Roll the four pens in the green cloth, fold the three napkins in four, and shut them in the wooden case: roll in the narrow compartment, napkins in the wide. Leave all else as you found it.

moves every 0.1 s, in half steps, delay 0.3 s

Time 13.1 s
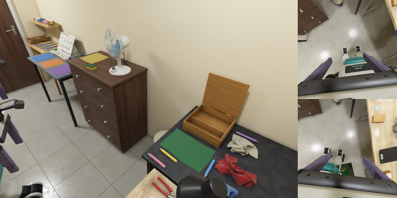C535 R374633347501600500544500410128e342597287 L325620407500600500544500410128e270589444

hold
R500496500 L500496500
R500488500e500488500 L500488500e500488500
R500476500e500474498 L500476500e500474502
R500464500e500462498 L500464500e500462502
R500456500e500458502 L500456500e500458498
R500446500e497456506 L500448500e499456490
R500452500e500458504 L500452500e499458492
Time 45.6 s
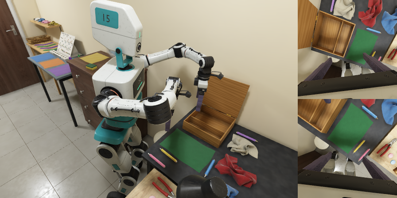C535 R529671432500600501474501403128e505590361 L573653453500600500474500403128e551594525

B500500496
hold
hold
hold
hold
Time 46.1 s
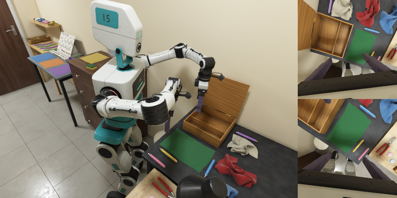C535 R528671430500600500472500404128e503590360 L573653451500600500472500404128e553594522

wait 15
B500500498
B500500489
B500500475
B500500459
R498500498 L498500496 B500500446
R498500498 B500500437
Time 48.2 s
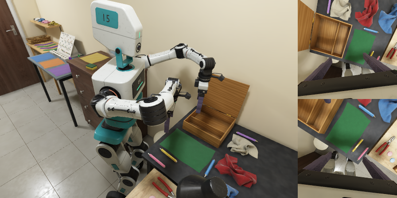C535 R527671428500600500470500405128e502590359 L573653448500600500470500405128e553594521

B500500431
B500500430
B500500433
R500500500 B500500440
B500500450
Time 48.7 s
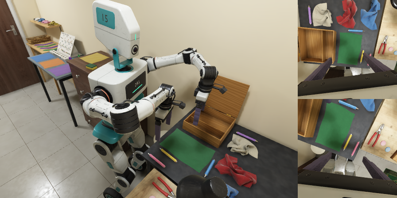C535 R517671412500600500450501414128e479590351 L566653421500600500450500414128e563595498

B500500463
B500500478
R502500502 L502500502
hold
L502500502
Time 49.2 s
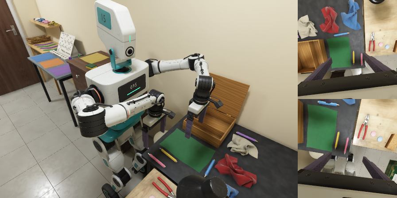C535 R505671400500600501434501425128e454590347 L555653399500600500434500425128e567594474

hold
hold
hold
hold
hold
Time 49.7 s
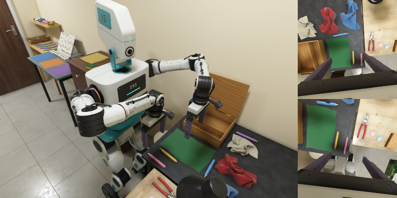C535 R505671400500600500434500425128e453590347 L555653399500600500434500425128e567595473

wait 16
R500506500500500500496 L504508498500508500496
R502512500500500500491 L511518495500514500491
R502516500 L515526494500518500500
R502518500500500500494 L515528494500522500491
R502522500 L515530494500524500500
R502522500500502500493 L517530494500526500493
R504524500 L519534492500528500500
